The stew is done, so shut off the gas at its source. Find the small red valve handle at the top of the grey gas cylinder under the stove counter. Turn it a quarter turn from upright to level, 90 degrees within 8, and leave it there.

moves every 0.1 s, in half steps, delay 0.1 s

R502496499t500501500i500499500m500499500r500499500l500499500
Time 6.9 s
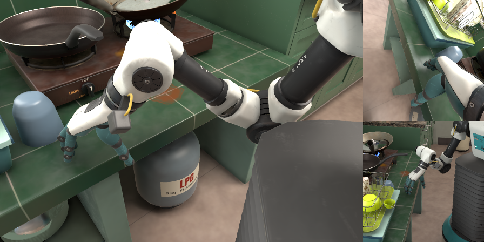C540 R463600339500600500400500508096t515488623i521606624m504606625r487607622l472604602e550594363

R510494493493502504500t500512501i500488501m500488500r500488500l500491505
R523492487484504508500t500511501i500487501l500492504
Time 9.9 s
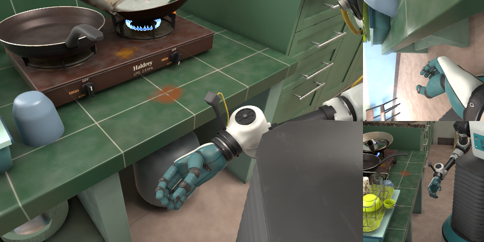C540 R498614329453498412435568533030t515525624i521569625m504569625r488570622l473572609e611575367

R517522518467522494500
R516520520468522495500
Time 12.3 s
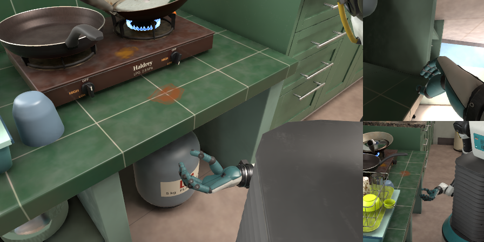C540 R508640375424442530436560452030t515525624i521569625m504569625r488570622l473572609e603587345

R497512538462510509500
R497512538462512509500
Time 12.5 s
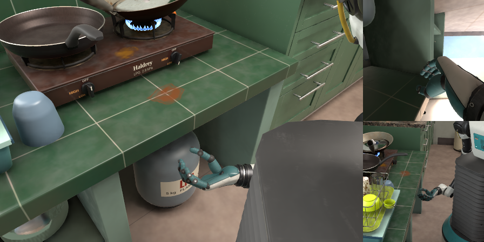C540 R508642379427445541432551447030t515525624i521569625m504569625r488570622l473572609e601589345

R496510537462514509500
R495510535462514509500
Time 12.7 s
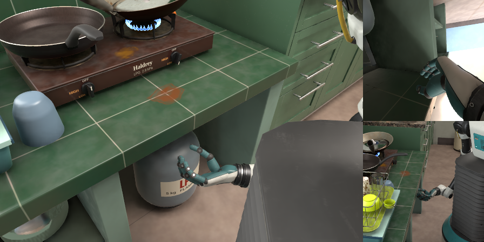C540 R508643384430449551429542444030t515525624i521569625m504569625r488570622l473572609e598590346

R496508534462516509500
R496508534465516509500
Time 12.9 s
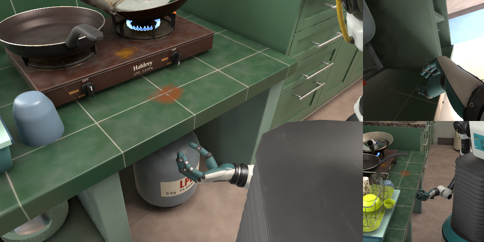C540 R508645388435454561425532443030t515525624i521569625m504569625r488570622l473572609e596591346

R495508532465518509500
R495508532465518509500
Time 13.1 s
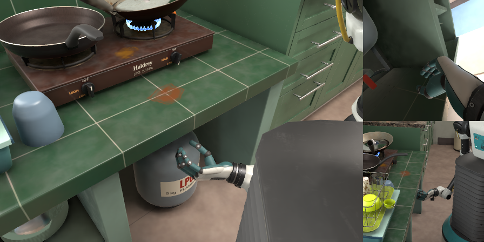C540 R507646392440460570420522444030t515525624i521569625m504569625r488570622l473572609e595591345

R496506529466520511500
R497506528466520511500
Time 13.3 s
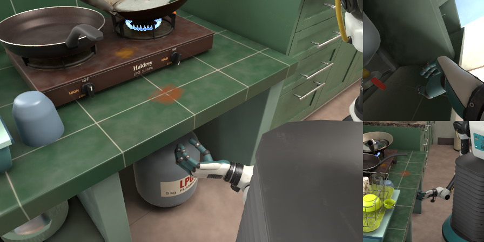C540 R507648395446468578416513447030t515525624i521569625m504569625r488570622l473572609e594592345

R496506527466520511500
R496506527468520510500
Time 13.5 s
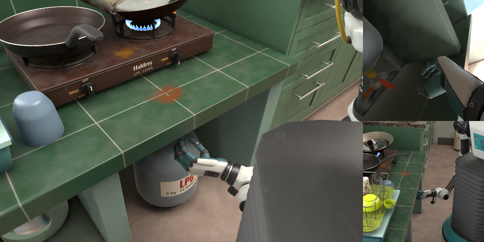C540 R507649399453476585412503452030t515525624i521569625m504569625r488570622l473572609e593592345

R495506525468520510500
R497506524468520510500
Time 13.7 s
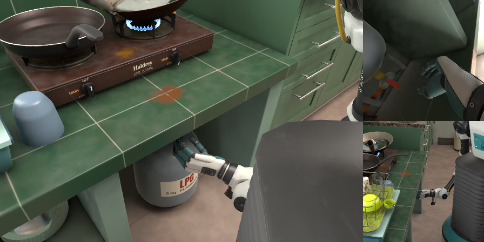C540 R507650402460484590409495459030t515525624i521569625m504569625r488570622l473572609e592593345

R496506522467522512500
R493506519467522512500
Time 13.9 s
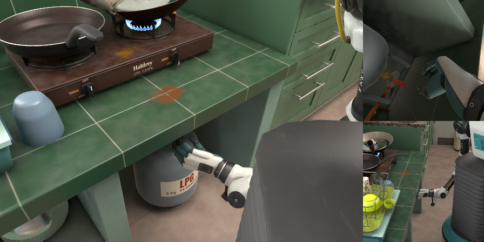C540 R507652404467494594407487467030t515525624i521569625m504569625r488570622l473572609e592593345

R492504517469522511500
R492504517469522511500
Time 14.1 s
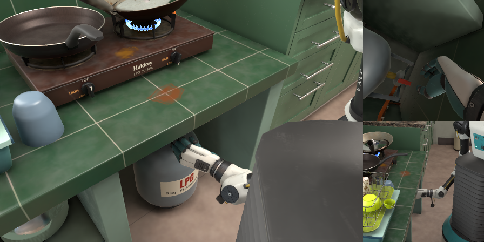C540 R506653406475504597405479476030t515525624i521569625m504569625r488570622l473572609e592593346

R492504517471522510500
R495504513477518509500
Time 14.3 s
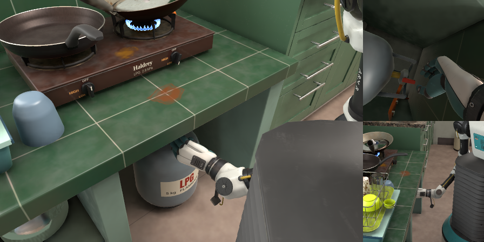C540 R506654408482513598405473486030t515525624i521569625m504569625r488570622l473572609e591593347

R497502509485512506500
hold
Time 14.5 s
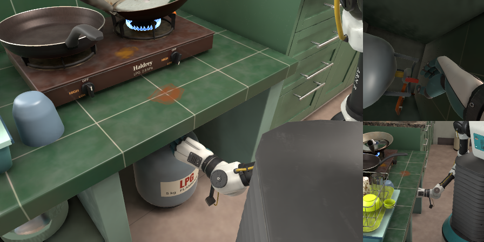C540 R505655410488521597405470494030t515525624i521569625m504569625r488570622l473572609e591593348

R500498500497502499500
hold
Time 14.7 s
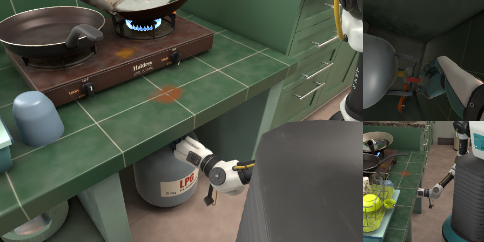C540 R505656410489522597405469496030t515525624i521569625m504569625r488570622l473572609e590593349

hold
hold
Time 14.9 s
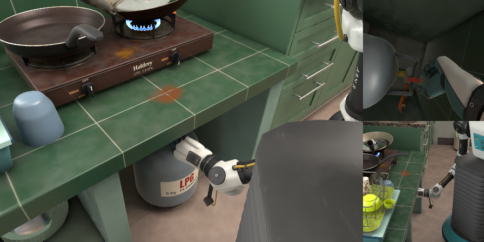C540 R505656410489523597405470497030t515525624i521569625m504569625r488570622l473572609e590593349

hold
R502494499
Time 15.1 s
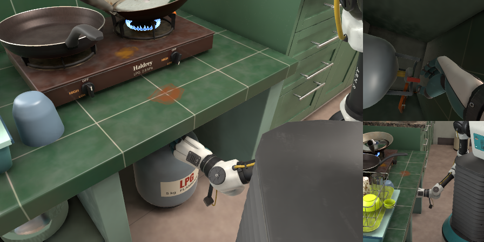C540 R505656410489523597405470497030t515525624i521569625m504569625r488570622l473572609e590593349

R503492501
hold
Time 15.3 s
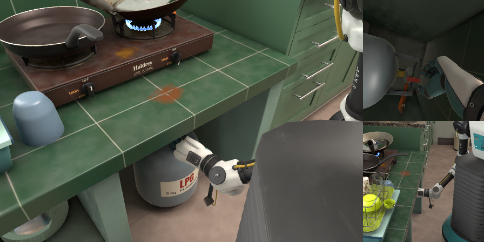C540 R505655410489523597405470497030t515525624i521569625m504569625r488570622l473572609e590593349

hold
hold
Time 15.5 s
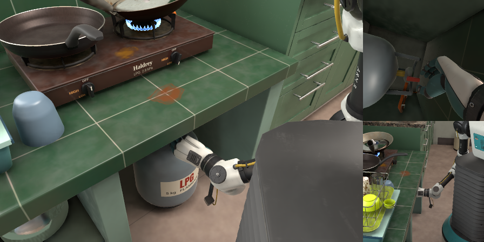C540 R505655410489523597405470497030t515525624i521569625m504569625r488570622l473572609e591593349

R497498517503500501500
R492502534
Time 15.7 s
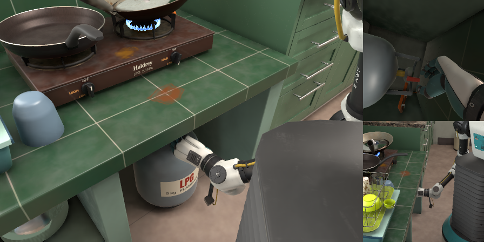C540 R505655410489523597405470497030t515525624i521569625m504569625r488570622l473572609e591593349

R484504547
R478506546
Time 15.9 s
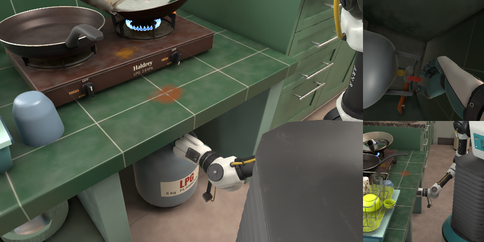C540 R504656415489522597405470496030t515525624i521569625m504569625r488570622l473572609e589593351

R478504539
R483502528499500503500
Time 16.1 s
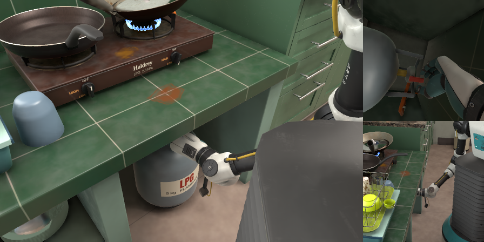C540 R502657420489522597405470496030t515525624i521569625m504569625r488570622l473572609e586593355

R496498522490500514500
R510496518480500523500
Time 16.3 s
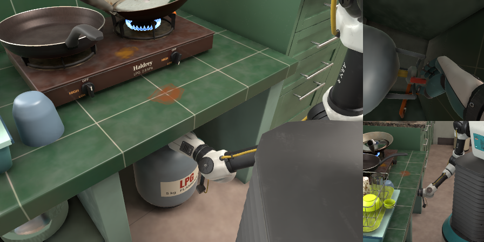C540 R500657423489522597405468496030t515525624i521569625m504569625r488570622l473572609e583594356

R518496516474500530500
R520496515475500531500
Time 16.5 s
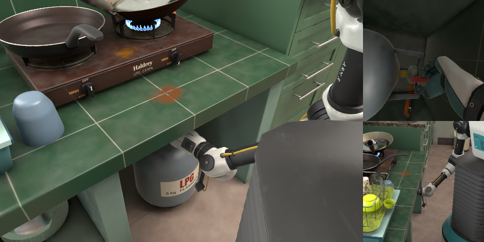C540 R501658424486529595409459499031t515525624i521569625m504572625r488570622l473572609e583593358

R524496518475502531500
R527498523474502530500m499492499
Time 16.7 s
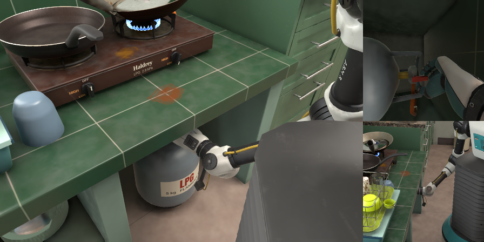C540 R502658424482536592414450503034t515525624i521569625m506577626r488570622l473572609e584592359

R531502527474504530500m497488499
R532506529474504532500m495484498
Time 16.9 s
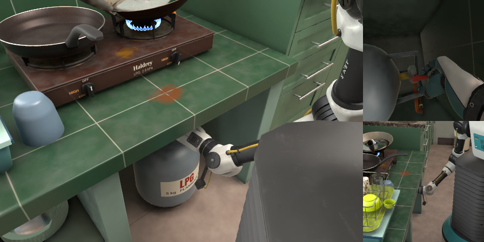C540 R503658425477542588419442507036t515524624i521569625m509581626r487571622l473572609e586591360

R530512526473506531500m494480497
R526516524471506529500i500499500m494477496
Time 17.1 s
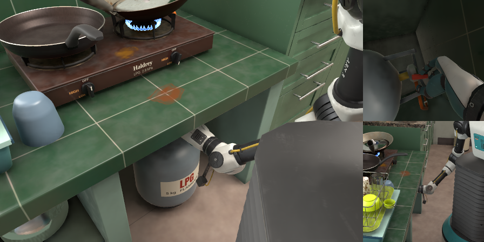C540 R504658426471547584426433512037t515524624i521571626m508582627r487570622l473572609e587591361

R523520520471506529500m495475495
R523522516470506530500m498474494
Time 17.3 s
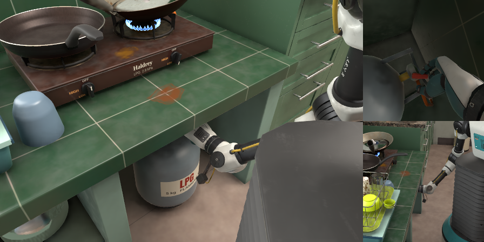C540 R505659427466551579434427518037t515524624i521571626m505580627r487570622l473572609e587591362

R518526512470506530500i499496500m499473494
R518528509469506529500m499472493
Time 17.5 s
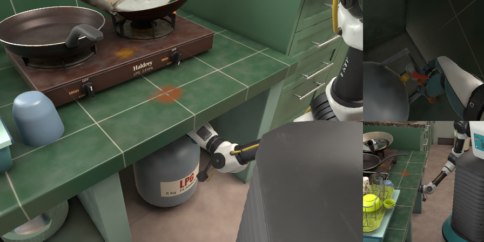C540 R505659428460553575442422525036t515524624i521571626m504579627r487570622l473572609e586591362

R517532508467504527500i499496499m500471492
R516534506466504528500i500496499m501470491
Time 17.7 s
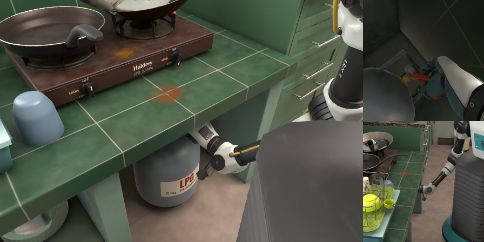C540 R505660428454555570451419532035t515524624i521571626m503577627r487570622l473572609e584592362

R514536503466504528500i500496499m502470490
R511538498466502525500i500496499m502470489
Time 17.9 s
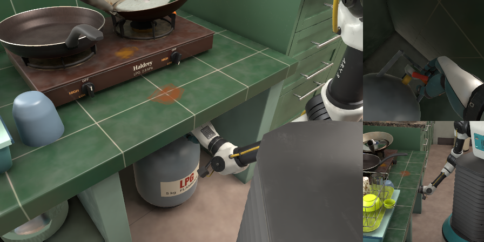C540 R505661429448555565461417539034t515524624i521571625m503576627r487570622l473572609e582592362

R508540494467502522500i500495499m502469489
R504538492471502517500m502468488
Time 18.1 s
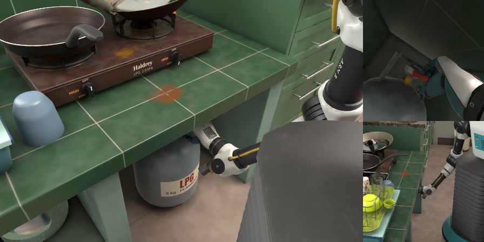C540 R506662429442555560469417546035t515524624i521572625m503576627r487570622l473572609e580593361

R502534492480502509500i500493499
R500530490486500500500i500492499m501468487
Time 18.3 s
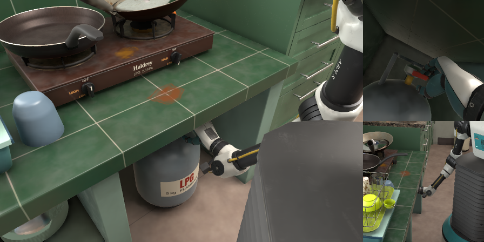C540 R506663429438554557476418552035t515524624i521572625m504576627r487570622l473572609e578593361

Rm501467487
Ri500491499
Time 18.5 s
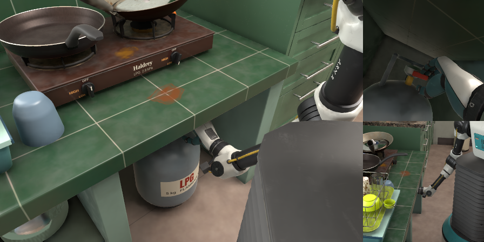C540 R505663429437553557477418552035t515524624i521572625m503576627r487570622l473572609e578594361

R502528492t500492500i500499500m501474489r500508500l500507500
R502512492t500481500i500513500m500484492r500514500l500518500
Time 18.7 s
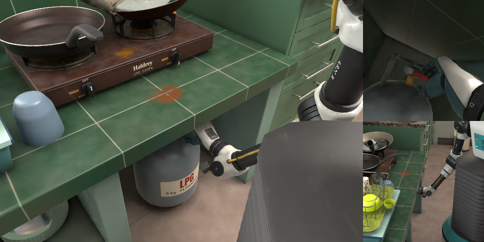C540 R506663429437553557477418552035t515524624i521572625m503576627r487570622l473572609e578594361

R504492492t500470500i500529500m499496496r500525501l499526496
R509472492t500473499i499534497m499502499r500524501l500522493
